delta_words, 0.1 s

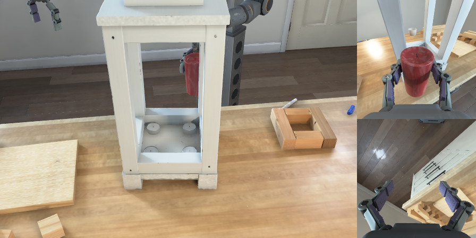R -449 495 1180, 0 100 0, 78 0 -62, 106. L 41 555 978, -30 25 -92, -95 0 31, 64. Camera 736, -1 60 80, 100 2 0

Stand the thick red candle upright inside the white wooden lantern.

R right 0 tipaway 0 L left 25 up 14 near 11 tipnear 5 cw 2 tipleft 2 close 9
